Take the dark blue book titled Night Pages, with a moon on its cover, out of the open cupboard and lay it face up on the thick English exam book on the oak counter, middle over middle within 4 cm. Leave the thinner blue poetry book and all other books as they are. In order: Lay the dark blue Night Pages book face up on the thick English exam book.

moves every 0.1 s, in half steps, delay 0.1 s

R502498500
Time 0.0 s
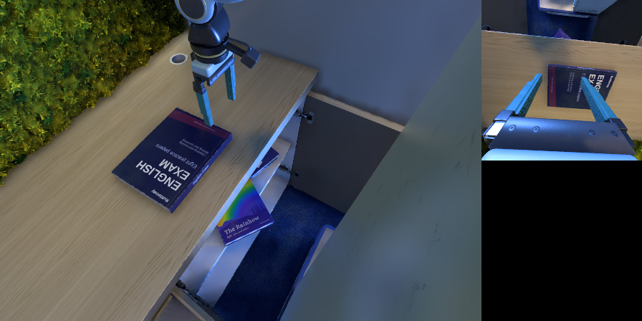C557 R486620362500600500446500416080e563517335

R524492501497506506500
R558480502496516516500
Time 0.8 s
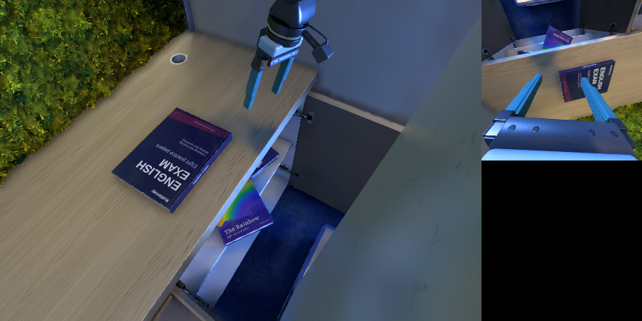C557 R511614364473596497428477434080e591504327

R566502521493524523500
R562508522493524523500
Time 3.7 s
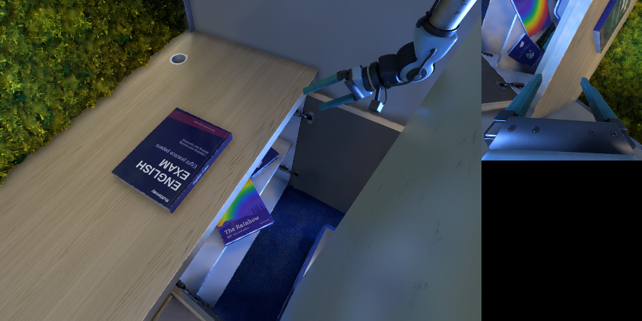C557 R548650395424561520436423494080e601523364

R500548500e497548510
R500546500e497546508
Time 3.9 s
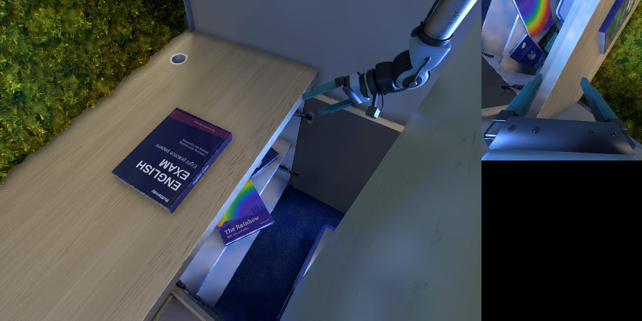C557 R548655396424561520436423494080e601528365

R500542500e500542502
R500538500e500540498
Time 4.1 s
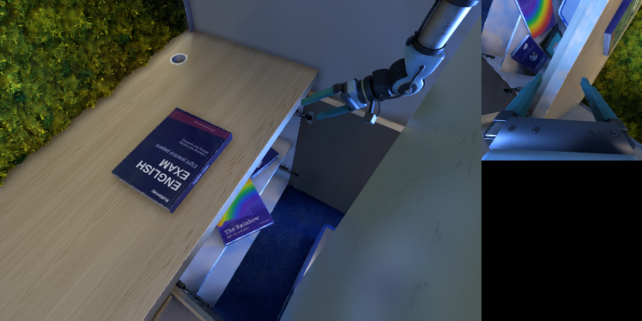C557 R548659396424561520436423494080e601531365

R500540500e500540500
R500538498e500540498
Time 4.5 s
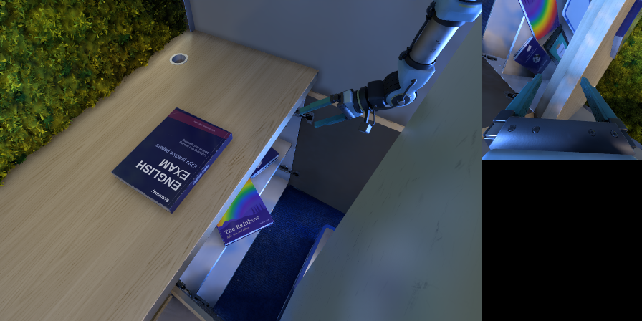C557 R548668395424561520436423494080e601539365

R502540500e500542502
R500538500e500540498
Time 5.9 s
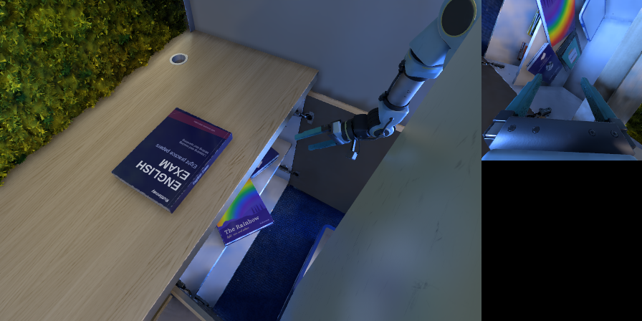C557 R548700396424561520436423494080e601573365

R500524498e504528488
R500514498e501518492
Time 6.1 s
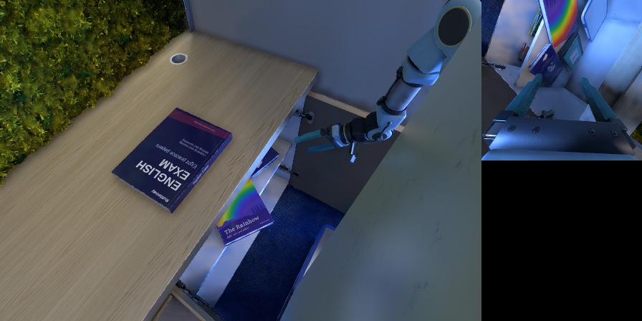C557 R548703396424561520436423494080e601576364

R500506500
hold
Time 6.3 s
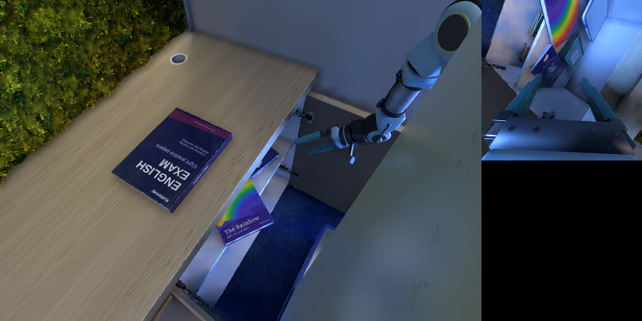C557 R548704395424561520436423494080e601577363

hold
hold
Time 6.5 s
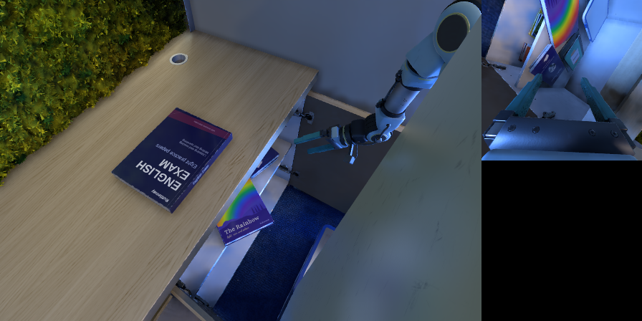C557 R548704396424561520436423494080e601577363

R471518520497506506500
R442536543494510511500
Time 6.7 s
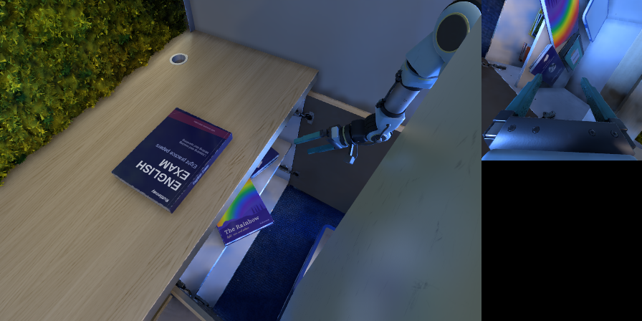C557 R545705397423560521438422495080e600579366

R429544551494512513500
R431542551494514513500
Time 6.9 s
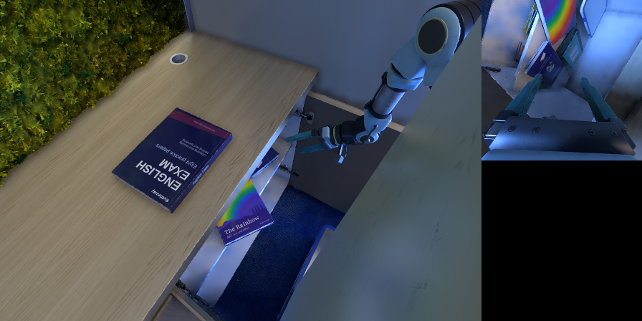C557 R540709402422558522440420499080e598582370

R431542551496514516500
R433544552496512516500
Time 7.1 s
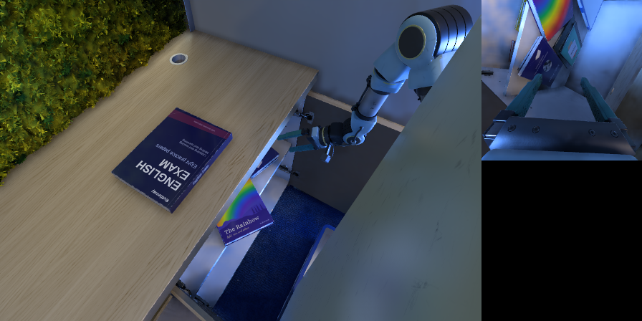C557 R530715409419553526446416504080e591593379

R431546549496512514500
R433546550498514514500
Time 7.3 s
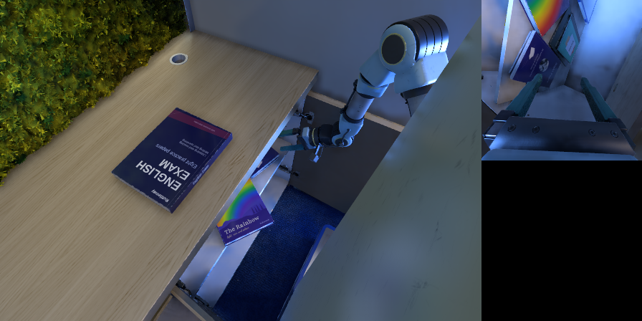C557 R523721414418550528450413508080e587600384

R435546548498514516500
R437550546498514516500
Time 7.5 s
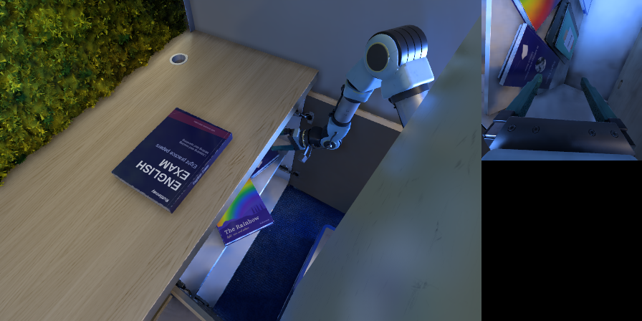C557 R517724418417546531455412510080e584604386

R439554546498516516500e469586536
R442556545500516514500e471588533
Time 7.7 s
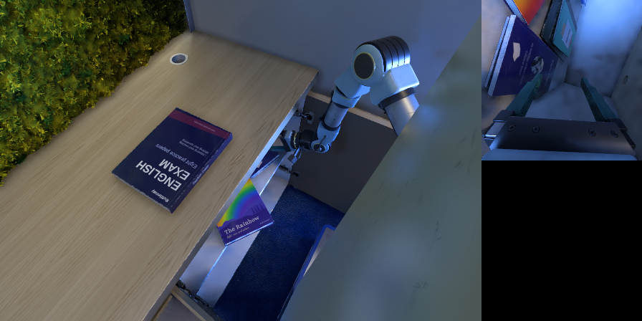C557 R510730423416542535460409513080e580613390

R455552536502514514500e473584525
R469548524502512512500
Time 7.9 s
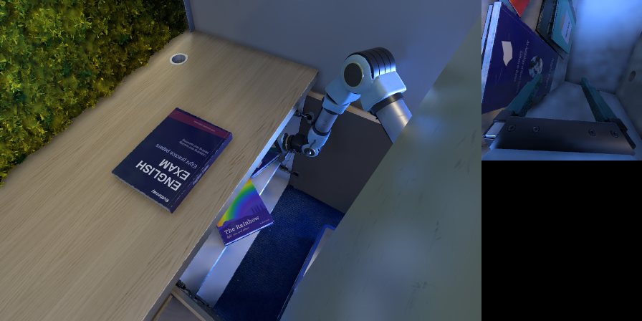C557 R504736428416537540466407515080e577623394

R486540512503512508500
R497530506503510506500
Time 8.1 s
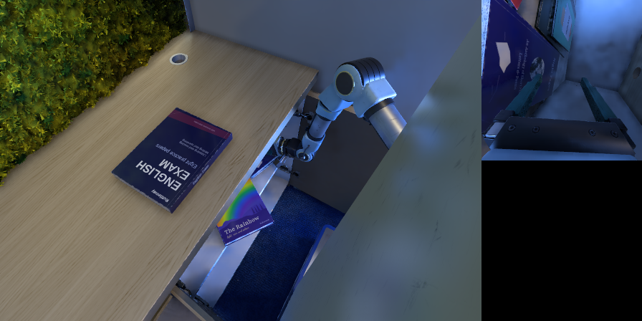C557 R501742430416533544471406516080e575631396

R502516502
hold
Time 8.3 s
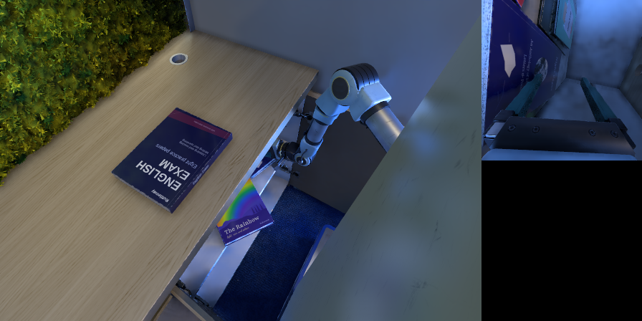C557 R501745430417531547473405516080e573637397

R500500498500502500500
R500500498
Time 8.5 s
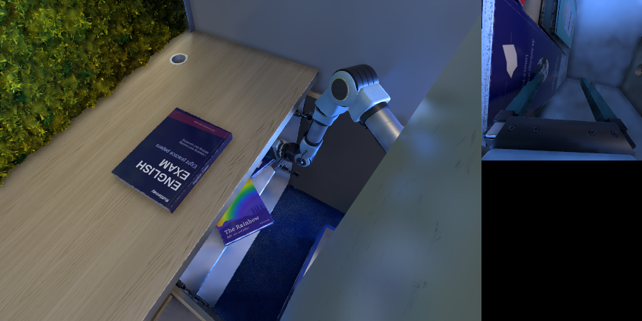C557 R501745430417531547473405516080e573637397

hold
hold
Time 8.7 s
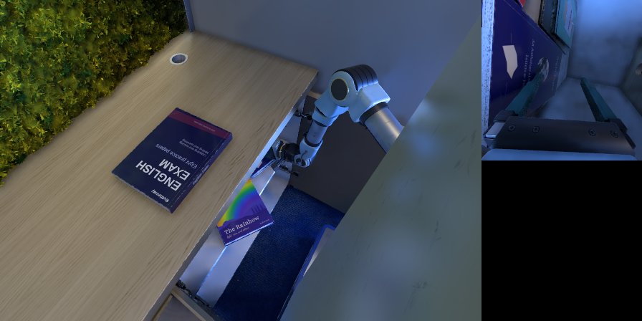C557 R501745430418531547473405516080e573637397

R500502498
R500504500
hold
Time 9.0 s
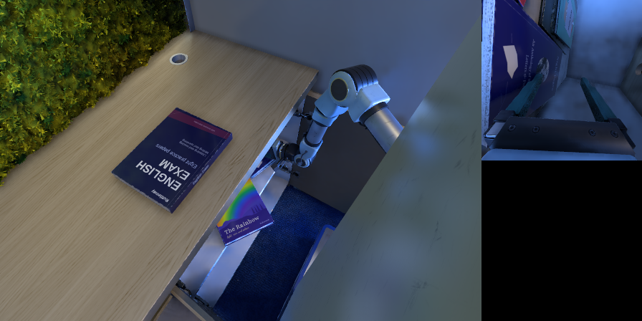C557 R501745430418531547473405516079e573637397

hold
R513506492
R529508482
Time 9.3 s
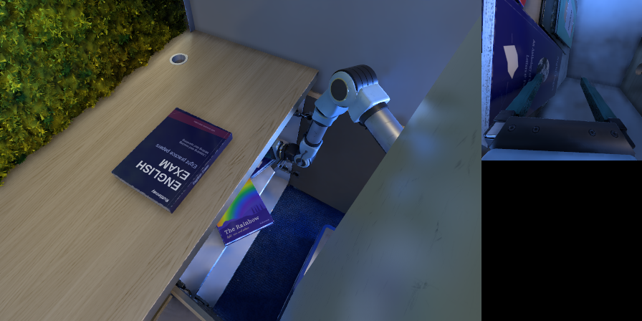C557 R502745430418531547473405516079e573637397

R546510472
R555508465
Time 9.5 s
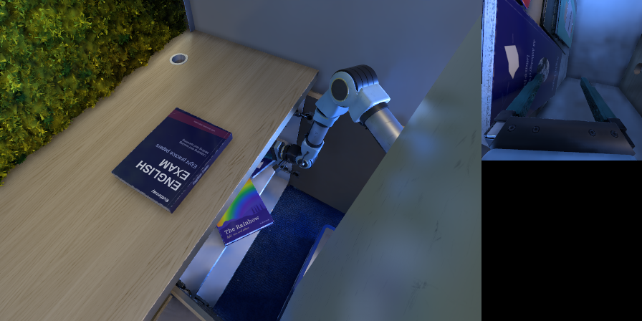C557 R505745428417530547474405515079e575638398

R557508465
R553508469
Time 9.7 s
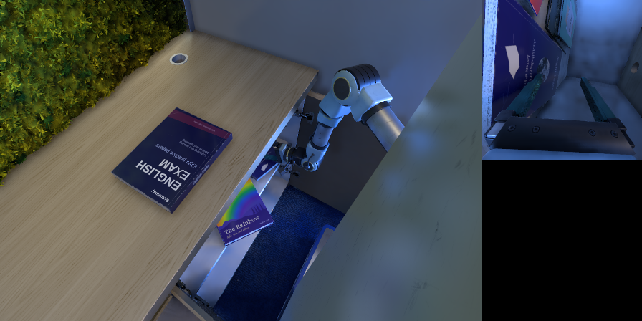C557 R509745425417530547474405515078e575637398

R544508476
R535504480498500498500
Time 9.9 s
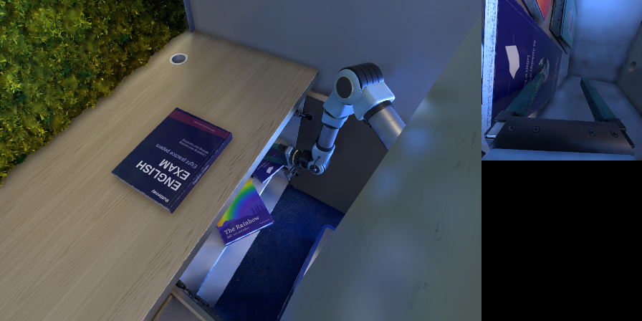C557 R514745422417530547474404515078e577637399

R530488484498502498500
R531470482500504500500
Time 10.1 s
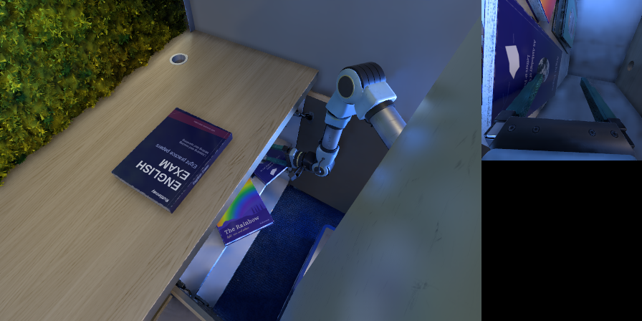C557 R518745420417530548475404515079e579636400

R541462463500506502500
R554472443500508502500
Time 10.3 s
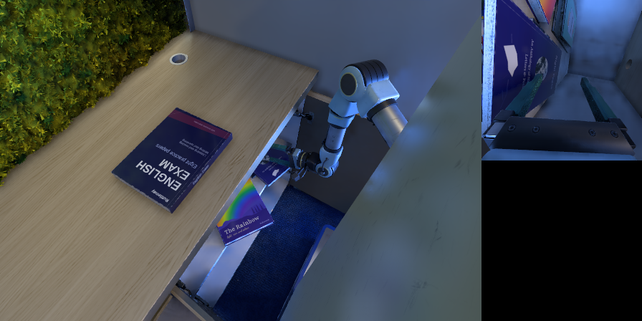C557 R521743418418530549475404515080e580635400

R562494432502510502500
R562516432501510504500
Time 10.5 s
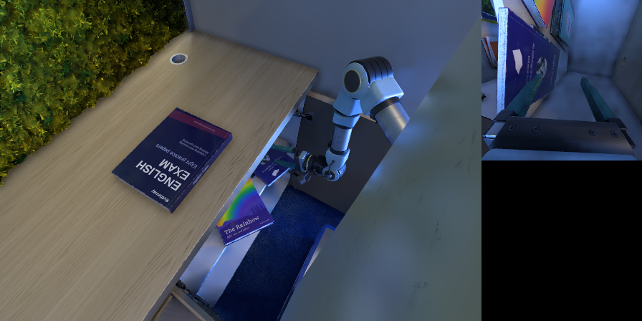C557 R527739412419529551476404516080e582633400

R552544442501508506500e521598527
R535564464503508508500e550620535
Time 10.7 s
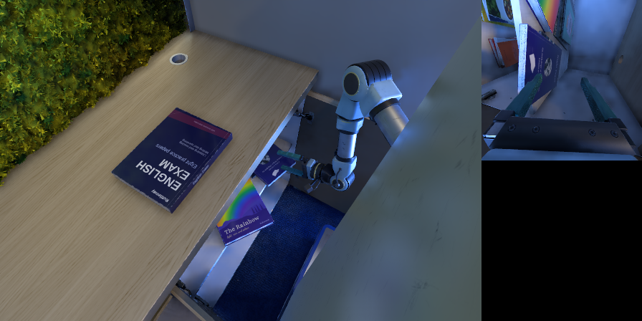C557 R535742403421528555478404517080e584644403

R505562505505508511500e573614530
R481548538506506513500e554582517
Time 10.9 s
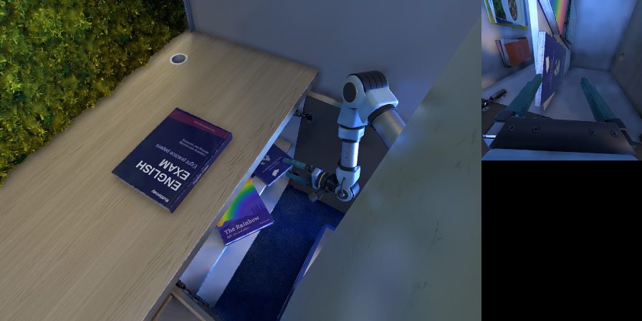C557 R538750400422525557482403517080e592657407

R472528547505504511500
R498498502500500500500
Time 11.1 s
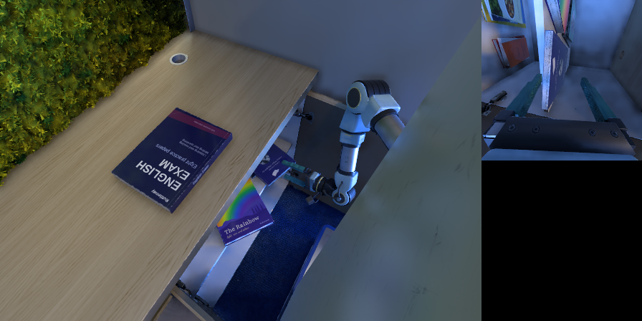C557 R536751401422523558483403516080e592657407

hold
hold
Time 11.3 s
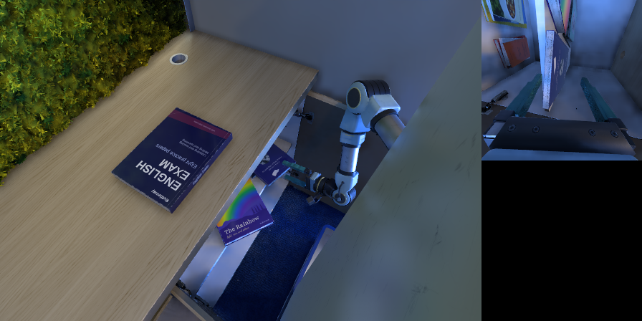C557 R536751401422523558483403516080e592657407

hold
R500498502
R500500500e490496499
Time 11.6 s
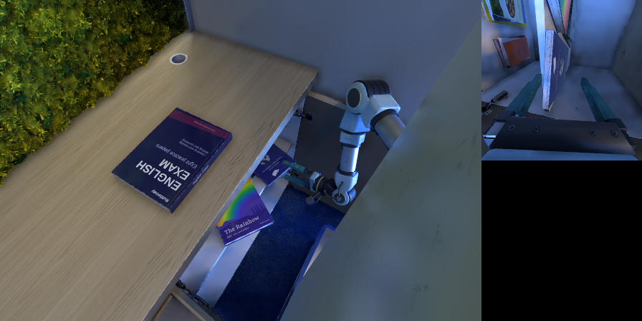C557 R536751401422523558483403516080e592657407

Re478496495
Re473498492
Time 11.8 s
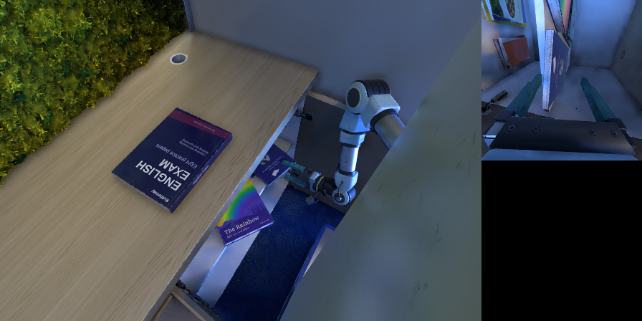C557 R536751402422523558483403516080e591657407

Re477498493
hold
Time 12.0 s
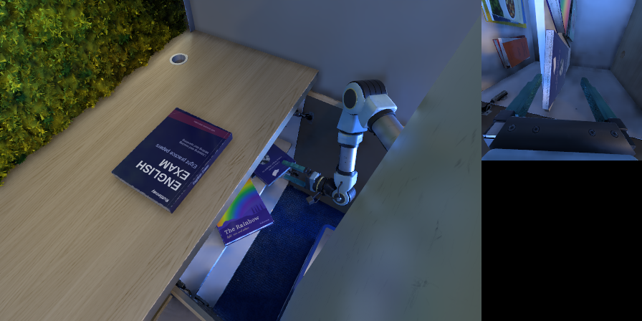C557 R536751401422523558483403516080e588657406

hold
hold
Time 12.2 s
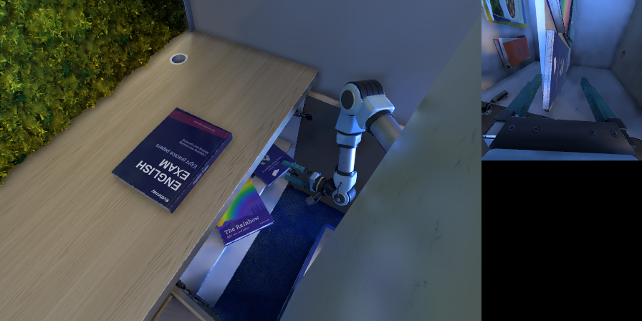C557 R536751401422523558483403516080e587656405

R500498500
hold
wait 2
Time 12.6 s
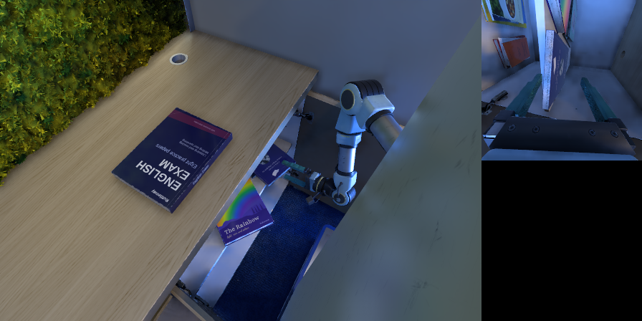C557 R536751401422523558483403516080e587656405

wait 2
Re488498496
R500500498e465496489
Re442494480
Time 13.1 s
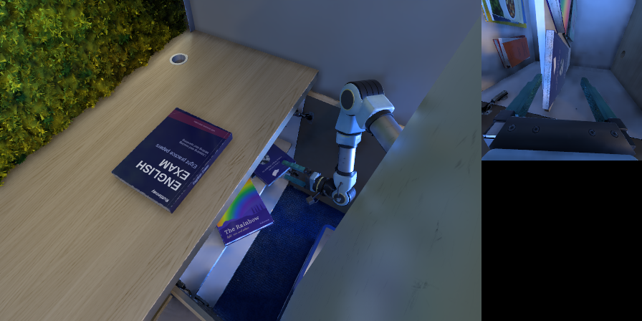C557 R536751401422523558483403516080e586656405

Re437496475
Re450496479
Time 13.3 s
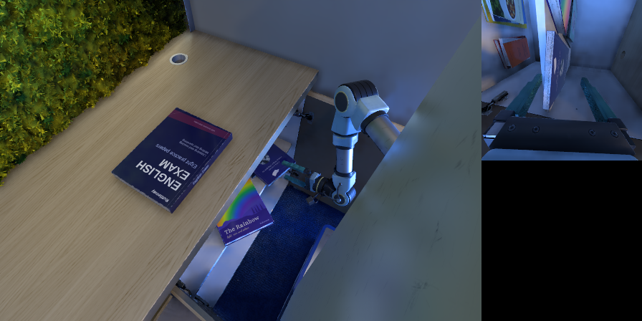C557 R536751401422523558483403516080e580656403

hold
hold
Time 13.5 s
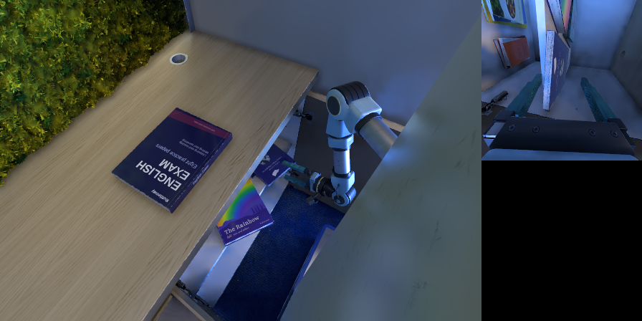C557 R536751401422523558483403515080e574655401

hold
hold
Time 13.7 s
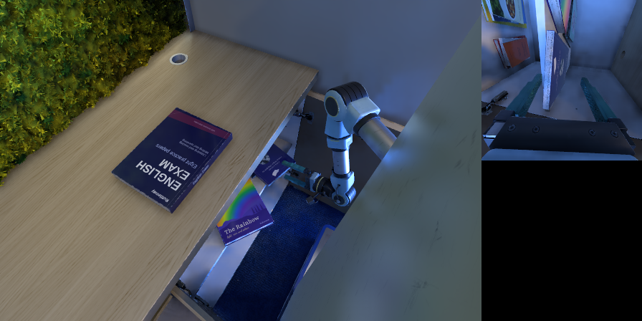C557 R536751401422523558483403515080e573655400

R490514511503498504500e517524508
R479526521507498509500e534544517
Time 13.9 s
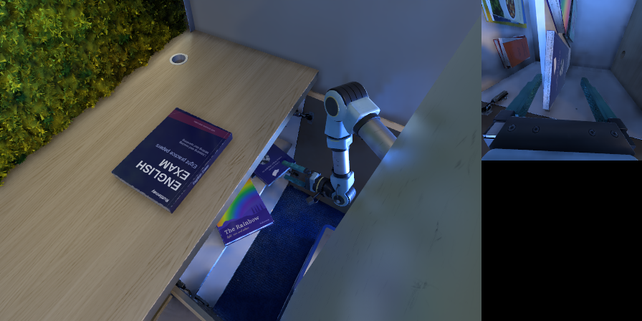C557 R536752401422522558483403515080e573655400

R478516525507498511500e540538517
R483498522507498509500e538518515
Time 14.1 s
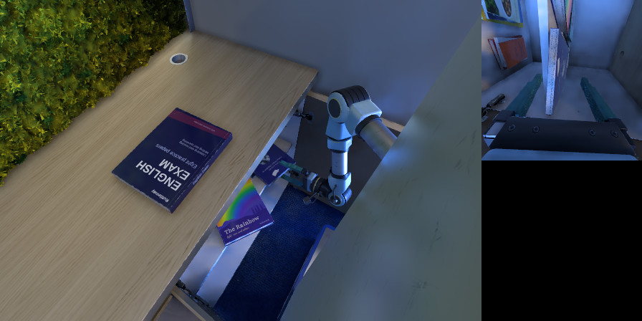C557 R533755405420516558488401512080e579661403

R490494513e527502512
hold
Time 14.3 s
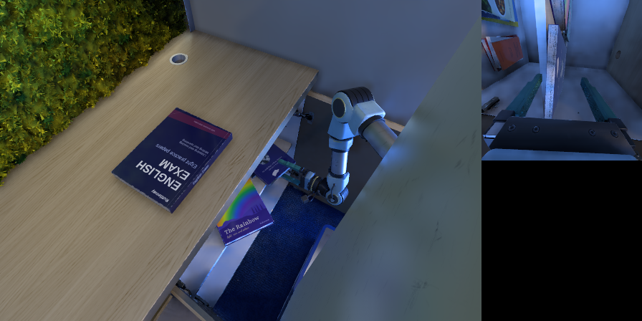C557 R531754407420514558490401510080e582662404

hold
hold
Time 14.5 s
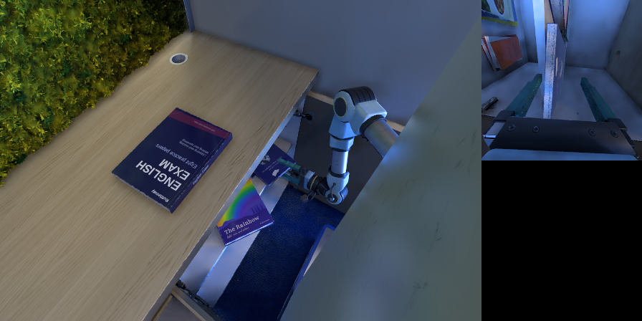C557 R531754407420514558490401510080e583662404

R500498500
R500498500500500500460
R497498504493500493460
R495496505487500488460e533458510
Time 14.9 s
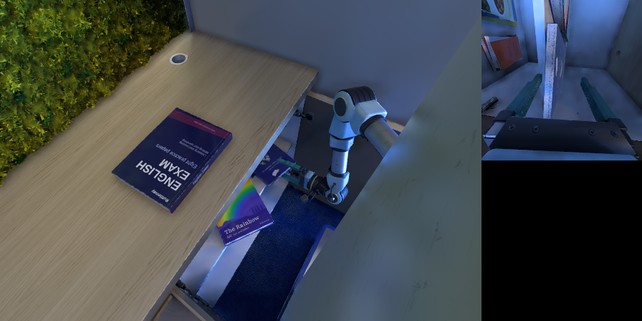C557 R531755407420515558489401511073e582660404

R497488504491500491460
R500480500496498497460
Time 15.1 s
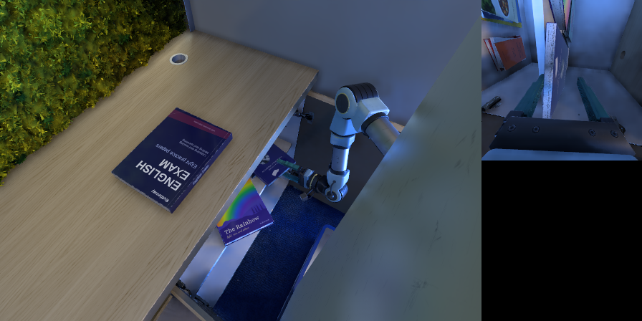C557 R531754408421521557485402516055e587656405

R500476498500498500460
R502474500500500500460
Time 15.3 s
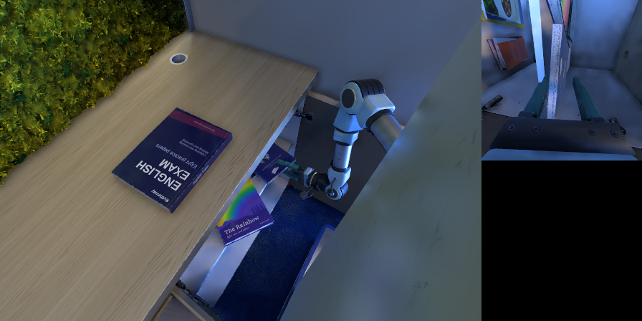C557 R531752407420522556484403516037e587654405

R500476500500500500467
R500478500
